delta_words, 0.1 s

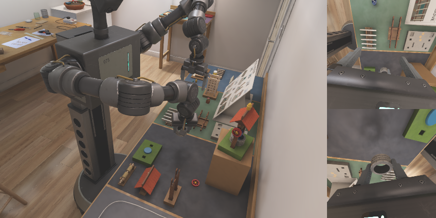R 130 710 789, -1 94 34, -100 1 -5, 54. L 184 570 987, 0 100 0, 83 0 -55, 110. Base. Camera 823, 4 60 80, 100 -6 0

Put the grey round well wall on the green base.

R left 50 up 7 near 21 ccw 1 tipleft 1 close 10 L near 1 tipaway 0
